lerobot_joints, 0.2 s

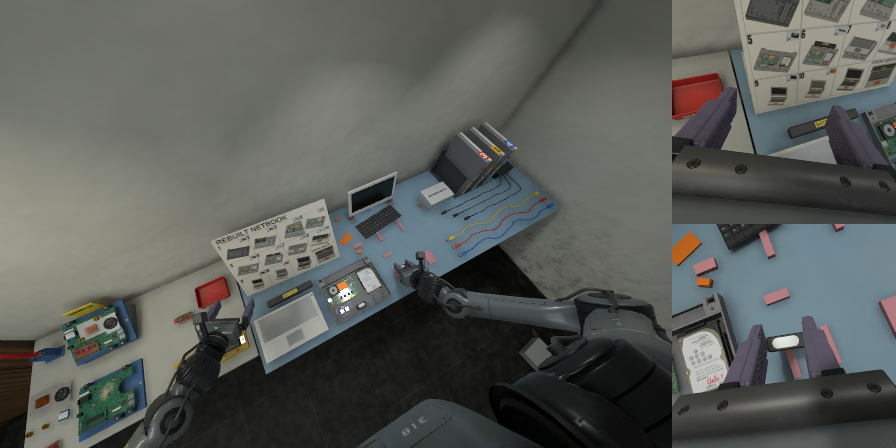R joints -16 58 -47 101 23 -34 -115, 337 -387 90, 63 -13 -77, -19 -98 0, 39. L joints 4 59 -51 117 3 -30 -129, 446 209 233, 71 -32 -63, -42 -91 0, 94. Torso joints 653. Base. Camera 217 -29 967, 41 -21 -89, -45 -89 0
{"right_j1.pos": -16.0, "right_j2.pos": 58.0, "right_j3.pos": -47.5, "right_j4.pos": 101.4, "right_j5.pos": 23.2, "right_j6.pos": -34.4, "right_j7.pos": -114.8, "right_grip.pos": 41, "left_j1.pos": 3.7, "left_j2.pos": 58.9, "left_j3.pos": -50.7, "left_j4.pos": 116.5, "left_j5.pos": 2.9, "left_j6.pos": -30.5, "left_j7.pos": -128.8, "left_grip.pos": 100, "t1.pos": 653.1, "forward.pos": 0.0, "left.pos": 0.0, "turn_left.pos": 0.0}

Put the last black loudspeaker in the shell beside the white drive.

{"right_j1.pos": -16.8, "right_j2.pos": 55.1, "right_j3.pos": -51.8, "right_j4.pos": 104.9, "right_j5.pos": 29.2, "right_j6.pos": -35.0, "right_j7.pos": -124.0, "right_grip.pos": 30, "left_j1.pos": 3.7, "left_j2.pos": 58.9, "left_j3.pos": -50.7, "left_j4.pos": 116.5, "left_j5.pos": 2.9, "left_j6.pos": -30.5, "left_j7.pos": -128.9, "left_grip.pos": 100, "t1.pos": 653.0, "forward.pos": -0.1, "left.pos": 0.0, "turn_left.pos": 0.0}
